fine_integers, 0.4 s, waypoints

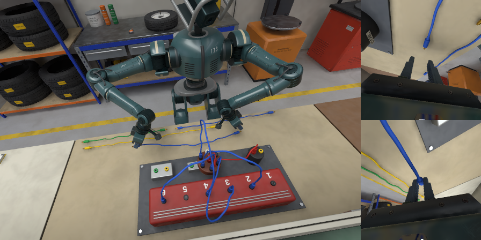R 396 -393 127, 4 -45 -89, 96 -21 15, 14. L 344 173 89, -4 54 -84, -99 -16 -6, 34. Base. Camera 870 -172 832, -65 2 -76, 13 99 -8
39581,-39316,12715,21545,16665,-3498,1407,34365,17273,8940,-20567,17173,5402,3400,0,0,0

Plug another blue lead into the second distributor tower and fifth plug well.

39555,-39288,12706,21548,16664,-3492,47,33960,17198,1781,-19691,16388,7514,3400,0,1,0
